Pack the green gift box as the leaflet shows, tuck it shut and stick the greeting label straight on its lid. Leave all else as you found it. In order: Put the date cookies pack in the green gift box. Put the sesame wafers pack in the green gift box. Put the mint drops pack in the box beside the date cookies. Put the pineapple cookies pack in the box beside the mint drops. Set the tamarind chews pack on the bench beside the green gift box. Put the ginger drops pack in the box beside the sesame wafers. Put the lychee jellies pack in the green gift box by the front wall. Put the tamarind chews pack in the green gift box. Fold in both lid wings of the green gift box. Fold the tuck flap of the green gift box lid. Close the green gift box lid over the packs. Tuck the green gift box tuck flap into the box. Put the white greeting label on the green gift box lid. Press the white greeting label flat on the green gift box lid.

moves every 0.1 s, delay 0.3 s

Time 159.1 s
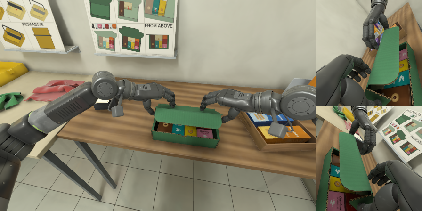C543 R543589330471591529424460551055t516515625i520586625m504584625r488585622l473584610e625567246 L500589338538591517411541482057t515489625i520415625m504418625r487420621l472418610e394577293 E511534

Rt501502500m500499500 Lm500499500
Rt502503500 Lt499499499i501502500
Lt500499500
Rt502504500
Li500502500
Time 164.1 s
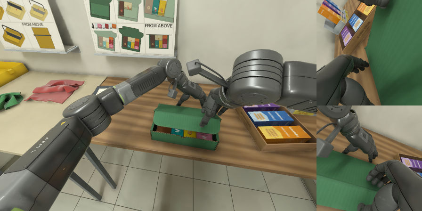C543 R532581320478597501540508591050t515514624i521580625m504580625r488580622l473582610e607538269 L532606360502598517401500512096t515512623i521394624m504394625r487393622l472395602e447568312 E511534

R497509496519502491500
R498510499519502491500
R499511502518501492500e487505511
R500512505515501494500e488507510
R501512508509501496500e493507507
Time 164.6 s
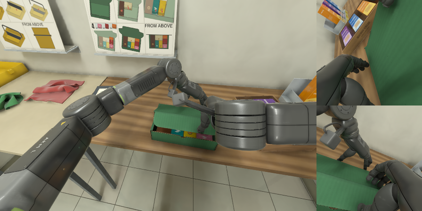C543 R531584320493594532542474587050t515514624i521580625m504580625r488580621l473582610e602538273 L532606361502598517401500512096t515512623i521394624m504394625r487393622l472395602e447568312 E511534

R502512511503500499500e500508502
R503510513498500501500
R503511512495500502500
R502512507t501504500i500498500l500497500 Lt501500500
R500513502500500500500t502510500i499496500m500499500l500495500
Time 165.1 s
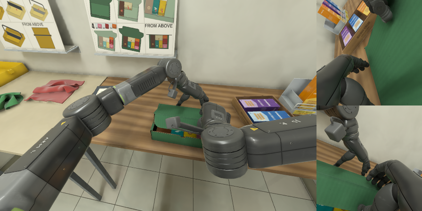C543 R532590324498590544540461583052t514512624i521580625m504580625r488580621l473582610e600541276 L532606361502598518401500512096t514512623i521394624m504394625r487393622l472395602e447568312 E511534

R499515497504501499500r500500501 Lt503500500
R498515494506501498500
R498510492503499497500
R498506491498497497500r500498500 Lt504500500
R498503490495497497500t501505500i501500500m500495500r500497499l500501500e499495500
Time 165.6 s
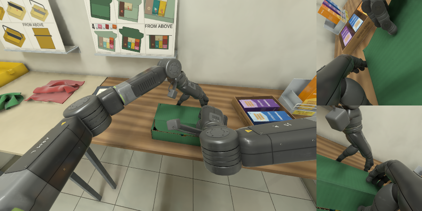C543 R532595325499589545540459582052t513512624i521576625m504582625r488582622l473577610e599545277 L532606361502598517401500512096t513512623i521394624m504394625r487393622l472395602e447568312 E511534

R497502489494497498500t500499500i500501500m500495500r500497499l500504500e501493499 Lt504501500
R497502490495498499500t500495500i500503500m500496500l500507500
R498502493495498500500t500497500i500501500m500494500r500496500l500505500
R499503496493500502500i500499500m500493499r500496500 Lt498500500
R500502498491501504500t500506500i500498500m500499499r500496500l500497500
